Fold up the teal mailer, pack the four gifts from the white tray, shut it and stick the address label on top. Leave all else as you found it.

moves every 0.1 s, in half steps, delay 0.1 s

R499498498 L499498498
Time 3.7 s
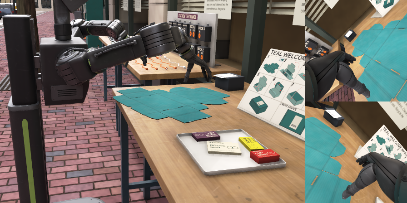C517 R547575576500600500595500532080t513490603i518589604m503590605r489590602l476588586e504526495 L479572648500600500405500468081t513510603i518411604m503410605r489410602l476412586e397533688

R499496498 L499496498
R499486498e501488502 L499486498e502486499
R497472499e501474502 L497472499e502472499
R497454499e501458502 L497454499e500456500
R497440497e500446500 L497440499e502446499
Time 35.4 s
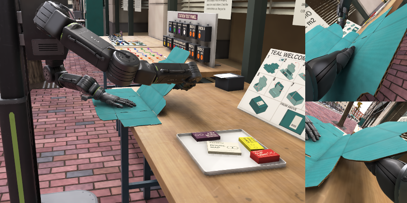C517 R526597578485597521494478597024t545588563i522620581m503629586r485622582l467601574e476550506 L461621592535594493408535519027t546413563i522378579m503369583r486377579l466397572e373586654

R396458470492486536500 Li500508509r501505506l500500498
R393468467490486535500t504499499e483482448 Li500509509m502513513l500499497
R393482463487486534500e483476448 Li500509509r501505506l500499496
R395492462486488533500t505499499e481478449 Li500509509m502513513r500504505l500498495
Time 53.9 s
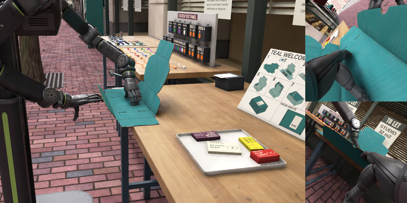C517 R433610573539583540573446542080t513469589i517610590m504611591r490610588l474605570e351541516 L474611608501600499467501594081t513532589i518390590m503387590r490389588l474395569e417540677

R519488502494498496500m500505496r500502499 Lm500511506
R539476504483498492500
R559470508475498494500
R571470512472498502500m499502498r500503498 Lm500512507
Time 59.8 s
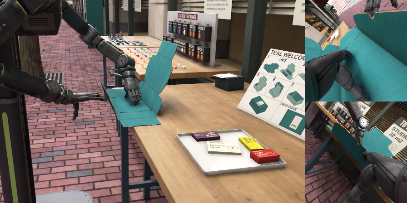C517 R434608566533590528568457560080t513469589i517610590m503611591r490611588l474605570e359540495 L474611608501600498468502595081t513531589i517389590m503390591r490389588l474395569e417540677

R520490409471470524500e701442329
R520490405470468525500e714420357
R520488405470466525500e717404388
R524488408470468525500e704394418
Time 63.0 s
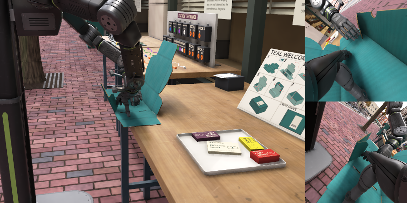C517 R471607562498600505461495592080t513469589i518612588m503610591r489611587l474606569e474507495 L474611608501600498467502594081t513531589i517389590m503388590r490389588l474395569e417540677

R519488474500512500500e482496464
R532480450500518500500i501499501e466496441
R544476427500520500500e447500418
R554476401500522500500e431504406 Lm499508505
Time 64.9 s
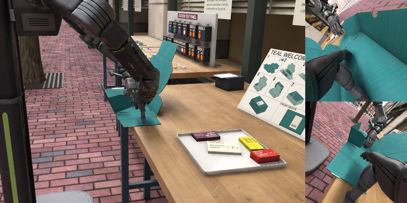C517 R490603535499600506480494598080t513469589i517610590m503610591r489611587l474606569e460508476 L474611608501600499467502594081t513531589i518390590m503388590r490389588l474395569e417540677

hold
Lm500511507
hold
R500500500
R517502490
R543504478500502500500 Lm500512506
R571506483500504500500 Lt499496504
R593506497
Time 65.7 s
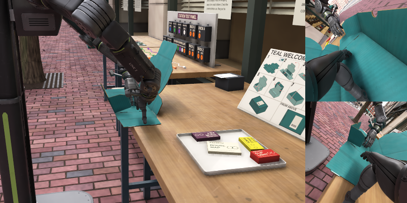C517 R492603534499600506480494598080t513469589i517610590m503610591r489611587l474606569e460509477 L474611608501600498467502594081t513531588i518390590m503388590r490389588l474395569e417540677

R611508518e538544569
R622508530e543556590
R615508536e541560600 Lm500512507
R597508535e537552600
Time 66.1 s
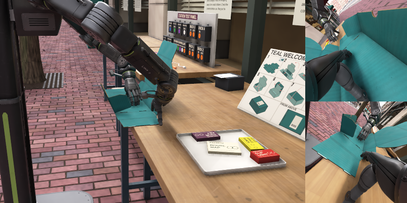C517 R508605534499600506481494598080t513469589i517610590m503610591r489611587l474606569e466515486 L474611608501600498467502594081t513531589i518390590m503389590r490389588l474395569e417540677

R562506544 Lt498495504
R529504555
R500500564
R482500563 Lm499513507
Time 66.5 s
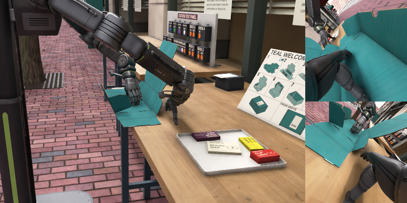C517 R521606541498600506481494598080t513469589i517610590m503610591r489611587l474606569e471522499 L474611608501600498467502594081t513531589i518390590m504389590r490389588l474395569e417540677

R462498546
R441496520
R419490502e477470431
R403486494500500500500 Lm500514507
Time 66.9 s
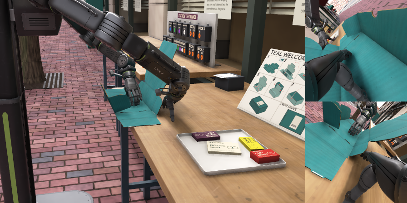C517 R516606548499600505482495598080t513469589i517610590m503610591r489611587l474606569e470521497 L474611608501600498467502594081t513531589i518390590m503388590r490389588l474395569e417540677

R393482507500502500500i501500500
R391482526500506500500
R399486548500518500500
R406492563501528502500i502501499e503468488 Lt498495505
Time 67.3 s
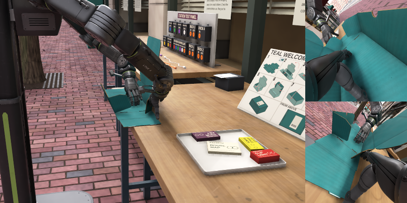C517 R501604549500600505483495598080t513469589i516609591m503610591r489611587l474606569e466515486 L474611608501600498467502594081t513531589i518390590m503389590r490389588l474395569e417540677

R419500572501540502500e528458518
R429508576503546501500i502502498e562438564 Lm500514507
R445512573503548503500i500501500e581428606
R460514567503546501500m500501500e573444612
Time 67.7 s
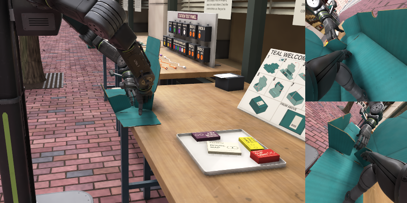C517 R488604559501600504501496600080t513469589i518610590m503610591r489610588l474606569e469509486 L474611608501600498467502594081t512531589i518390590m503389590r490389588l474395569e417540677

R477518555500544500500e551474598
R489522544497540499500i500499500e531500578
R495520533497530499500e519508557 Lm500515507
R499512522497518499500e510506533 Lt498495504
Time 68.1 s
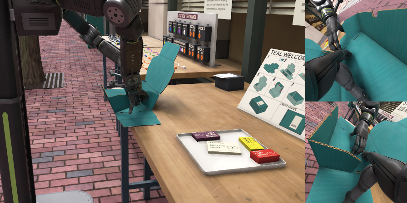C517 R483606569501600506525494597080t513469589i518610590m503611591r489611588l474606569e478502502 L474611608501600499467502594081t513531589i518390590m503389590r490389588l474395569e417540677

Re506504517
hold
R500500496
R498496486500496500500
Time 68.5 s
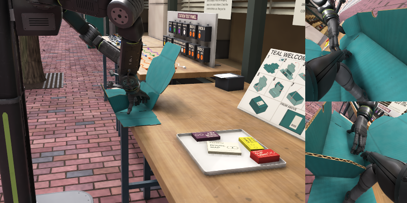C517 R483607572502600505533495594080t513469589i518610590m503611591r490611587l474606569e480503506 L474611608501600498467502594081t513531589i518390590m503389590r490389588l474395569e417540677

R497490469500488500500
R497484449500482500500
R497480427500478500500 Lm500516507
R500480408501476502500
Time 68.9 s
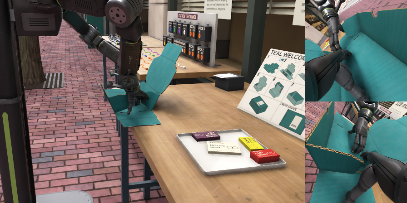C517 R482606568502600505528494596080t513469589i518610590m503611591r490611587l474606569e478502502 L474611608501600498467502594081t513531589i518390590m503389590r490389588l474395569e417540677

R500482399503476501500
R503484400502480499500 Lm500516508
R504488412502484499500
R504490432
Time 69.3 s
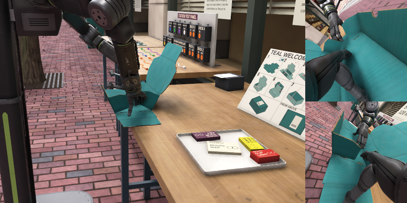C517 R482603554501600507516493598080t513469589i518610590m503611591r489611587l474606569e468504483 L474611608501600498467502594081t513531589i518390590m503389590r490389588l474395569e417540677

R503494454500494500500
hold
Lt499495504
hold
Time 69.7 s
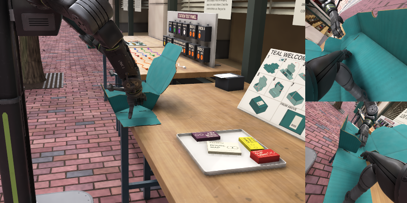C517 R483602545501600507511493599080t513469589i518610590m503611591r489611587l474606569e459506474 L474611608501600498467502594081t512531589i518390590m503389591r490389588l474395569e417540677

hold
hold
R490500492500504500500
R478500477503508501500
R457502454506518504500
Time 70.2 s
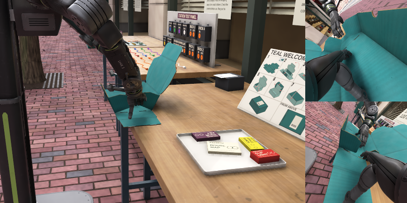C517 R483602544501600507512493599080t513469589i518610590m503611591r489611587l474606569e458506474 L474611608501600498467502594081t513531589i518390590m503389591r490389588l474395569e417540677

R442504436509524505500
R434506431511528506500 Lm500517507
R435508435513528505500
R439510442513528505500
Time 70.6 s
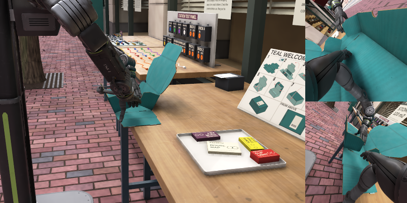C517 R475603536500599511522489597080t513469589i518610590m503611591r489611587l474606569e447507466 L474611608501600498467502594081t513531589i518390590m503389591r490389588l474395569e417540677

R448510458512524503500 Lt498494505
R456512476512520503500
R464512488513518500500 Lm501516508
R466514493513518500500 Lt499494505
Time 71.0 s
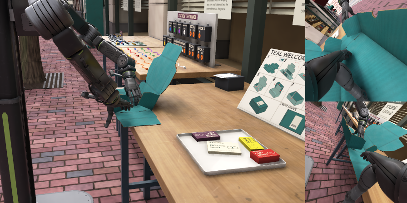C517 R466604529499598519536483592080t513469589i518610590m503611591r489611587l474606569e434509460 L474611608501600498467502594081t512531589i518390590m503389591r490389588l474395569e417540677

R462516493516520501500
R451522498523526503500
R440528499528532505500
R432532500533536505500e336578522
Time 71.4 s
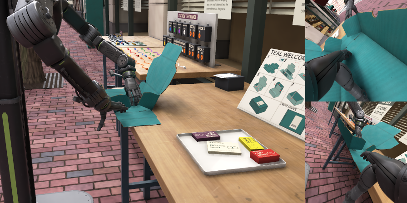C517 R461606529501596528544475586080t513469589i518610590m503611591r489611587l474606569e422515458 L474611608501600498467502594081t513531589i518390590m503389591r490389588l474395569e417540677

R430534501533538505500e326580542
R431536507535538504500e326580562
R440544514532538503500e344582582
R458562524531534501500e376594605
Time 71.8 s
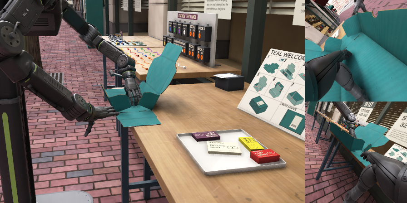C517 R450611530505589544560462570080t513469589i518610590m503611591r489611587l474606569e397528463 L474611608501600498467502594081t513531589i518390590m503389591r490389588l474395569e417540677

R480578533530528499500e414604620 Lm501517507
R501588541528524498500e452610632
R517582547523518498500e485600626
R532560551517512499500e504578601 Lm502517507
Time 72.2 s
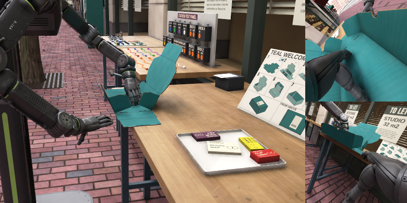C517 R446621534514581557570451551080t513469589i518610590m503611591r489611587l474606569e380543480 L474611608501600498467502594081t512531589i518390590m503389591r490389588l474395569e417540677

R546534552e518556573 Lt500494505
R557510553e528538542
R561494547500498500500e533522516
R553476531497490499500
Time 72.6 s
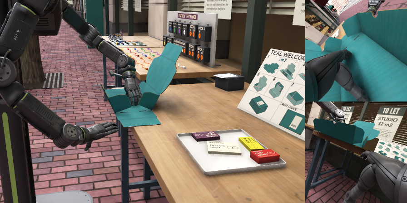C517 R452629542518576563572447544080t513469589i518610590m503611591r489611587l474606569e382554494 L474611608501600498467502594081t513531589i518390590m503389591r490389588l474395569e417540677

R543460513496480495500
R537446494493468494500
R533440485490460493500
R531444481485456491500
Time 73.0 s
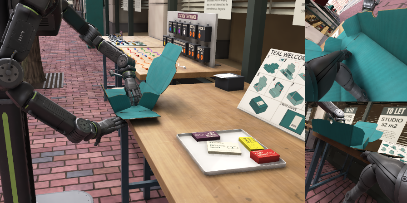C517 R459624546514577563568447551080t513469589i518610590m503610591r489611587l474606569e389554490 L474611608501600498467502594081t513531589i518390590m503389591r490389588l474395569e417540677

R530452484481454491500
R531458486478454490500e584458438
R533462490477454488500i500502499e588458447
R535462495479454488500
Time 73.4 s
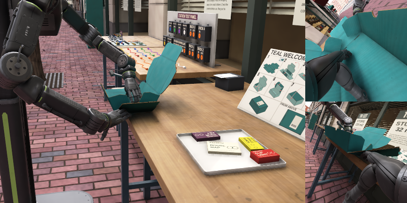C517 R464616543503582557551449570080t513469589i518609590m503611591r489611587l474606569e400548479 L474611608501600498467502594081t513531589i518390590m503389591r490389588l474395569e417540677

R539464500478454486500 Lt499493505
R542462505478456486500
R542462510477456484500i500502498 Lt499493506
R540462515476458482500i500503498
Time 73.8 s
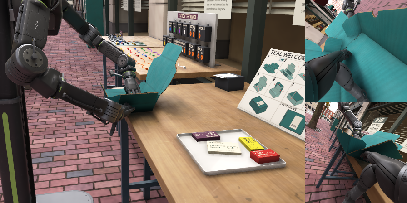C517 R469611542496588547528456585080t513469589i518609591m503610591r489611587l474606569e413542473 L474611608501600498467502594081t513531588i518390590m504389591r490389588l474395569e417540677

R538460520474458481500
R538460525474460481500i500503498
R536460532472460482500
R533460544469462485500i500502498
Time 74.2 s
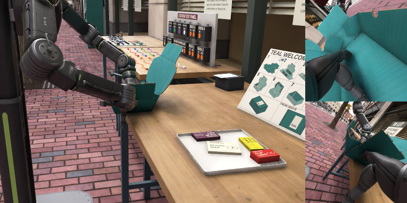C517 R475606544496594534504466594080t513469589i518610590m503610591r489611587l474606569e424539472 L474611608501600498467502594081t513531589i518390590m504389591r490389588l474395569e417540677

R528462553468464488500i500502497 Lm501516507
R522466554470470492500
R517472547475478494500
R510482531483486497500i499503498
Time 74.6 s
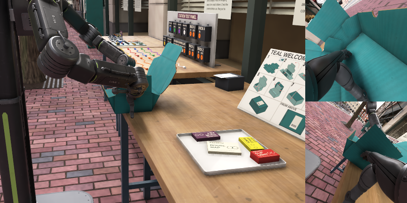C517 R480600550497598517483483597080t513469589i518609590m503610591r489611587l474606569e435537475 L474611608501600498467502594081t513531589i518390590m504389591r490389588l474395569e417540677

R504492514495496498500i499504498m500502499
R497504493505506502500
R488514475517514503500 Lm500516507
R481526458525524506500i499504497
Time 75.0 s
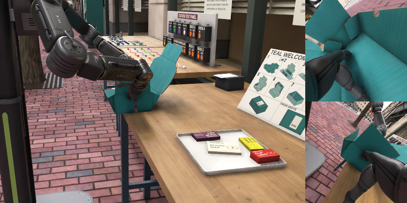C517 R482598553498599511477489597080t513469589i518609590m503610591r489611587l474606569e439538478 L474611608501600498467502594081t513531589i518390590m504389591r490389588l474395569e417540677

R475532450530530508500
R470536454529534511500m500499500
R467538462528538514500i501501499
R465538472525538517500
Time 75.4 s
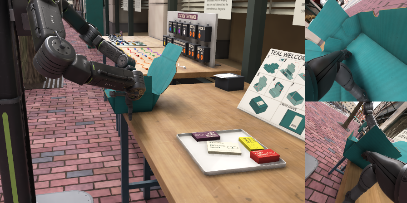C517 R478602546496597526491474596080t513469589i517612588m503611590r489611587l474606569e430537473 L474611608501600498467502594081t513531589i518390590m503389591r490389588l474395569e417540677

R463536473524540518500i501500500
R459530468518538516500i501499501
R452524458512536512500e433490478
R447516445503534507500i501499501 Lm500516508
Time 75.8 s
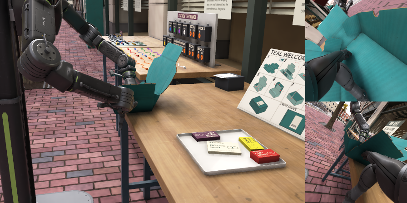C517 R473608542495592540514461591080t513469589i517612588m503610590r489611587l474606569e420539472 L474611608501600498467502594081t513531589i518390590m503389591r490389588l474395569e417540677

R441506439495532504500i500499501
R437498434490528502500i500499501
R429490436485524500500 Lt499492505
R424480438480520500500
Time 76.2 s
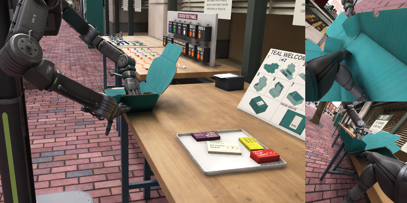C517 R464609533499591541531462587080t513469589i518611589m503610590r489611587l474606569e409534466 L474611608501600498467502594081t513531589i518390590m503389591r490389588l474395569e417540677

R422476445478516501500
R434476457480512500500e464420464 Lm501517508
R451482470485508500500 Lt499493506
R471488485
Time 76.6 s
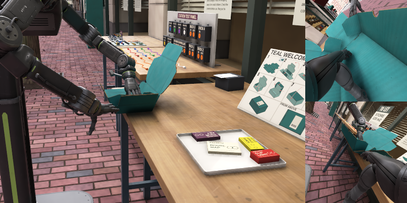C517 R453606524503595531540471587080t513469589i518610590m503610590r489611587l474606569e400522460 L474611608501600498467502594081t512531589i518390590m503389591r490389588l474395569e417540677

Lm501517507
hold
hold
R501500502 Lm501517507
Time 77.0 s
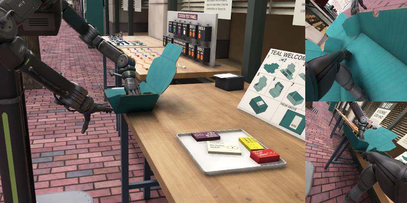C517 R449605521503596527542474587080t513469589i518610590m503610590r489611587l474606569e398517458 L474611608501600498467502594081t512531589i518390590m503389591r490389588l474395569e417540677

hold
R503496501 L495510504
R506484504497496499500 L494498505503498503500t500493506m502516507
R515464504497492497500 L489476505503496503500
R525438506494484496500 L486446504503492503500
R533412514493478494500e540442482 L485416505503488501500m501510504
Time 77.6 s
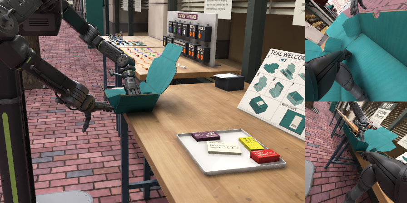C517 R450603521503596526541475588080t513469589i518610590m503610590r489611587l474606569e400515457 L474610608501600498466502594081t512528592i518390590m504395594r490389588l474395569e417540678

R539394522491474491500e518454487 L482386504503484501500t501503497m499494498
R543392536490472492500e513478494 L476378509500482500500t500506495m499487494
R542408553488472492500e539490498 L466384518500480500500t500506495m499487494
R539432572487476495500e577492500 L458406528497480499500m499492496
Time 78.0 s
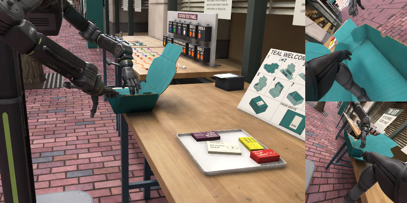C517 R456589524503597523528477593080t513469589i518610590m503610590r489611587l474606569e404507454 L471596609500600500460500591081t513528592i518390590m504398595r490389588l474395569e414535684

R533460582489480496500e607486504 L454436539497482499500
R526480581492486497500e606496511 L451464547496486500500i499500500
R517492576493488499500e572530518 L450480549497488499500
R516498583494490501500e533592533 L438488561495488498500
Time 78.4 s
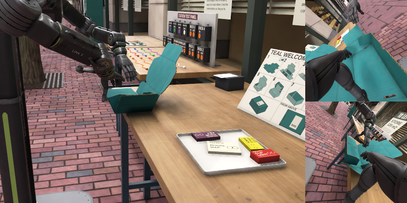C517 R462580535503599517516483597080t513469589i518610590m503610590r489611587l474606569e418506455 L465584614501600499451502587081t513531589i518390590m503390591r490389588l474395569e407530692

R519502605492488501500e521652561 L421490578494484496500
R526504629491484500500e533680593 L404492594494480496500
R531502646488482499500e556676619 L394494605494478496500
R535498653488480499500 L389502603493474494500
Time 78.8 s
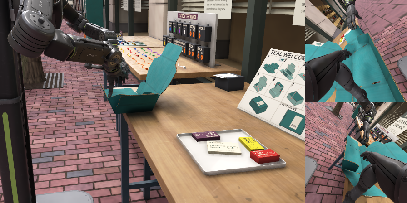C517 R465581549501599513510487599080t513469589i518610590m503610590r489611587l474606569e423524462 L455582625503600496444505583081t513531589i517390590m503390591r490389588l474395569e393523700

R535498653488480499500 L380512594493470494500
R530498638488482499500e587582634 L384520573493470494500
R523498613490486498500e573552612 L396522547494474496500
R518498588493490499500 L411524527494480496500
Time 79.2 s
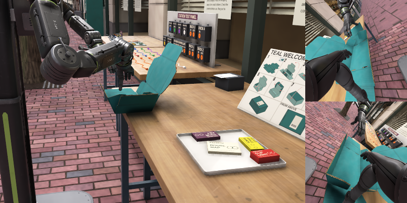C517 R470582572500600506500494600080t513469589i518610590m503610590r489611587l474606569e435545483 L438583640507599493432510572081t513531589i517390590m503390591r490389588l474395569e372507706

R516500574495490498500 L422524518497482497500
R514504564497492499500e546508563 L427526513497482497500
R511512559497492499500e543500551 L429526513497482497500
R510520550497494499500e536500545 L429526513496482495500
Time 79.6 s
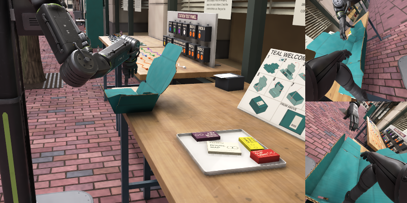C517 R473582586500600502494498600080t513469589i518610590m503610590r489611587l474606569e444549497 L425587645510599492424513564081t513531589i517390590m503390591r490389588l474395569e365499706

R508532542497494499500 L431524512496482495500
R506546532 L437520511496484495500
R503560521 L451514507496488495500
R501570511 L469508503497492497500
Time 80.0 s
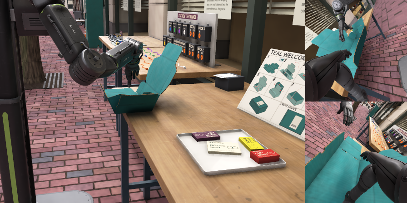C517 R475586593500600500491500600080t513469589i518610590m503610590r489611587l474606569e448550503 L415591647513599491418516556081t513531589i517390590m503390591r490389588l474395569e363496706

R499576503 L483504501
R500578500 L493502499
R498578496
R498578496
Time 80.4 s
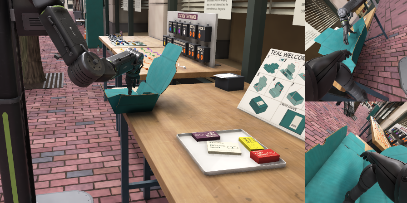C517 R475598595500600500490500600080t513469589i518610590m503610590r489611587l474606569e446552506 L411592648515598490417518553081t513531589i517390590m503390591r490389588l474395569e363495706

R498574496
R499566498
R499550498
R499530498
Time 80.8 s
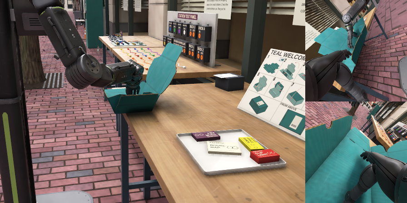C517 R475609595500600500490500600080t513469589i518610590m503610590r489611587l474606569e444555508 L411593648515598490417518553081t513531589i517390590m503390591r490389588l474395569e363495706

hold
Rm500499502
Rm500498503
Ri500499501
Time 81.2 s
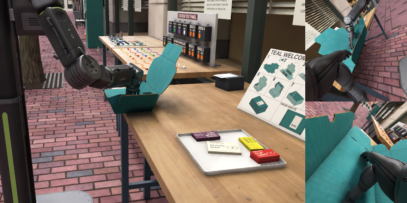C517 R475612595501600501490499600080t512468588i518611589m504613588r489611587l474606569e443555509 L411592648515598490417518553081t513531589i517390590m503390591r490389588l474395569e363496706

Rm500497504
Rm500496505
Ri500498501
Rt501501501m499495505 L503500501
hold
Rm499494505
hold
